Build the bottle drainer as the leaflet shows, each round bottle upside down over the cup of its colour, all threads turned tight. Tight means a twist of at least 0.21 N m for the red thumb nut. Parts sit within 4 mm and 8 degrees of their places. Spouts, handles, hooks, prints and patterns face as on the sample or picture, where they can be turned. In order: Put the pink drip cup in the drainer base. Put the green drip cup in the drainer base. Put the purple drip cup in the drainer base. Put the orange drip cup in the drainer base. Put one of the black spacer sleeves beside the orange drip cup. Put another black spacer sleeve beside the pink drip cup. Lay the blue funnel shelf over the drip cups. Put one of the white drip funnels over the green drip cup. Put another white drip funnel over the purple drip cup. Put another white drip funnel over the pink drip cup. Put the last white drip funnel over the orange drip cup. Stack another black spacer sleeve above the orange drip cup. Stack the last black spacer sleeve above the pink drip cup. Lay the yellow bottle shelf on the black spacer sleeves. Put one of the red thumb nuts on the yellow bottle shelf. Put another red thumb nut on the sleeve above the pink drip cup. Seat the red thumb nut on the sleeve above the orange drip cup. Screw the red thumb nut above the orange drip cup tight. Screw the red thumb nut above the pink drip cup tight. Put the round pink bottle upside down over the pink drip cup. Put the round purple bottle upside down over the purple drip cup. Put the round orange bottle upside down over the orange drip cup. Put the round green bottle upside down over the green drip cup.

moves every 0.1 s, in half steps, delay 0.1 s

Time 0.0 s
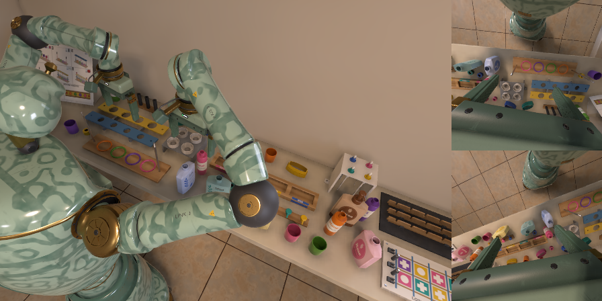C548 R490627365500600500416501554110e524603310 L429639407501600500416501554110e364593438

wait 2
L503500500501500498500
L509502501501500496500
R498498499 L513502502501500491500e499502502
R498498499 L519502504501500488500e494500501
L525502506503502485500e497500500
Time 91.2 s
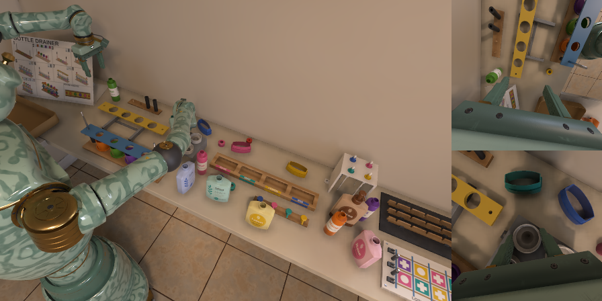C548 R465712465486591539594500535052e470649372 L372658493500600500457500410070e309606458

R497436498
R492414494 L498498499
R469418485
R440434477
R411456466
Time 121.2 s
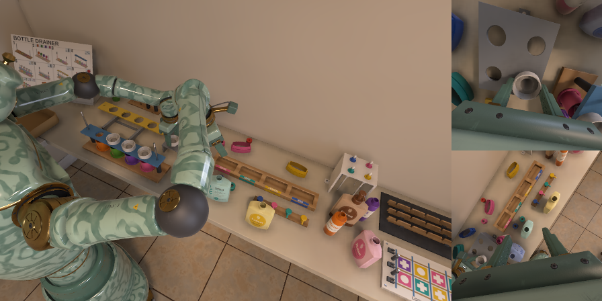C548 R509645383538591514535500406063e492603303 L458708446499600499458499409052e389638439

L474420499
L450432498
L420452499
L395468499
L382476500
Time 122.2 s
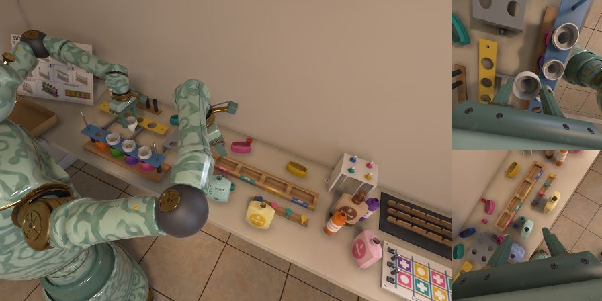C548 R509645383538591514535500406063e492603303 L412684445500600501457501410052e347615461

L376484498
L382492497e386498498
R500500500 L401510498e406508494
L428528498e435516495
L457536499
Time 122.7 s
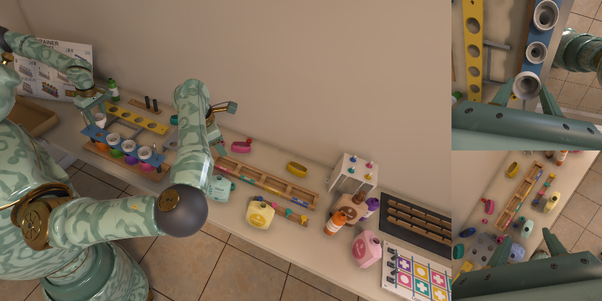C548 R509645383538591514535500406063e492603303 L383683444500600500457500409052e316614462

L483530500
L496518499
hold
hold
hold
hold
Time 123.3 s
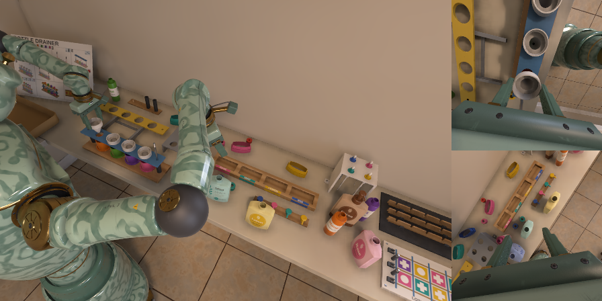C548 R509645384538591514535500406063e492603304 L379689444499600500458500409052e312617462

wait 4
L501514498
L500530497
L498538499
L500536500
L500528500
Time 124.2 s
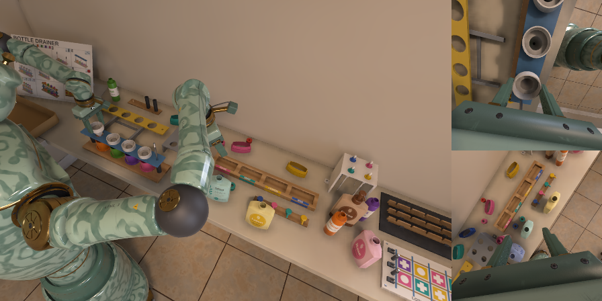C548 R509645384538591514535500406063e492603304 L379695444499600500458500409052e313620463

L498520499
hold
hold
hold
L500506500
L500510500
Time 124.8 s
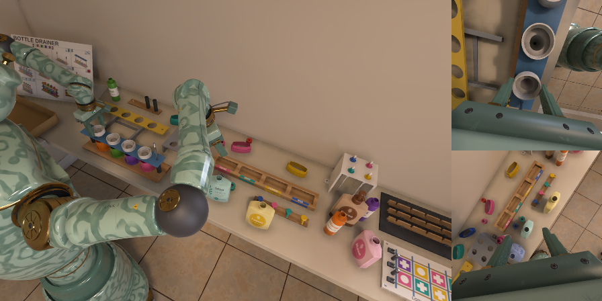C548 R509645384538591514535500406063e492603304 L379699444500600500458500409052e314622464

L500512500
L498512499
hold
hold
hold
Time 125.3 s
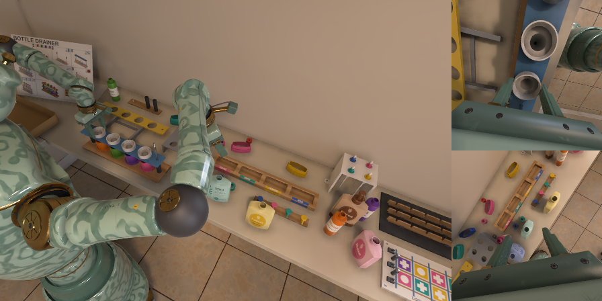C548 R509645384538591514535500406063e492603304 L379702444499600500458500409052e314623464

L501500498500500500511
hold
hold
hold
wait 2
L500484500
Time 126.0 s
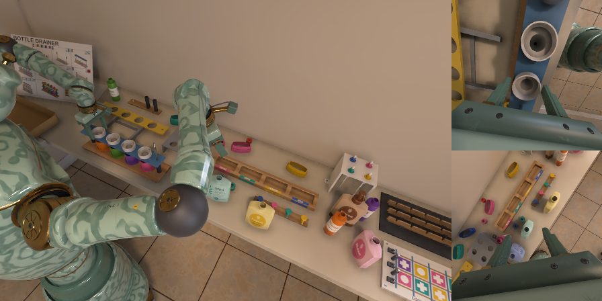C548 R509645384538591514535500406063e492603304 L379702444499600500458500409063e314623464

L500468503500498500500
L504448512500496497500
L512434528499492494473
L526446553500486490500
L538470578500480486500
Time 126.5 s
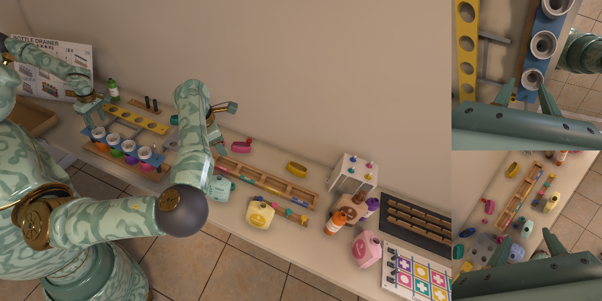C548 R509645383539591514535500406063e492603304 L381690448503600500462501408036e311619463

L546496597502476484500e505510503
L550514609501474481500e513516506
L552524613501472478500e519522511
L552526613501472478500
L552524613501472478500
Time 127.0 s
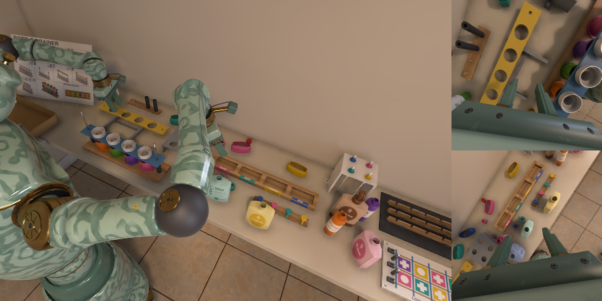C548 R509645384539591514535500406063e492603304 L395691476519598502485505401036e313622464

L553524611499472477500
L553524611499472477500
L552524610498474479500
L547520602498476479500
L541518588498478482500
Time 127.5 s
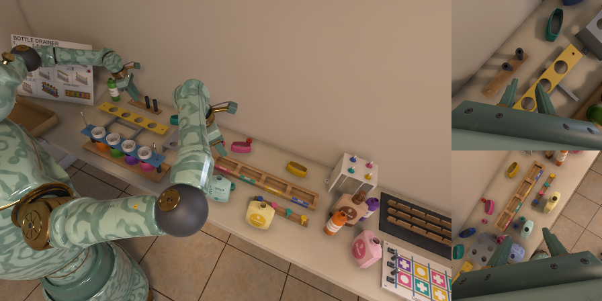C548 R509645384539591514535500406063e492603304 L409697507537593505511501401036e326632466

L529514562499484487500
L518510537500490493500
L509504519501494496500
hold
hold
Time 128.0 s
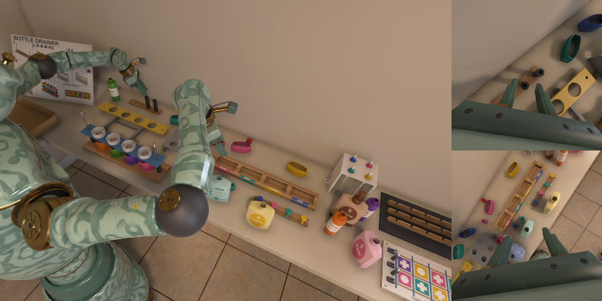C548 R509645384539591514535500406063e492603304 L415699519545589508522498402036e338639466

hold
hold
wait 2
L500510500
L500522500501502498500
L502536501
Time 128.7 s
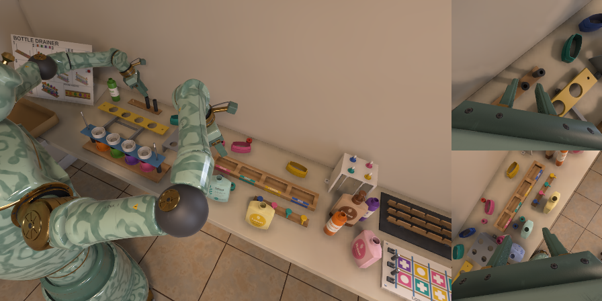C548 R509645384538591514535500406063e492603304 L415701519545589509522499402036e338640466

L500546500
L501542498
L498528499
L498514499
hold
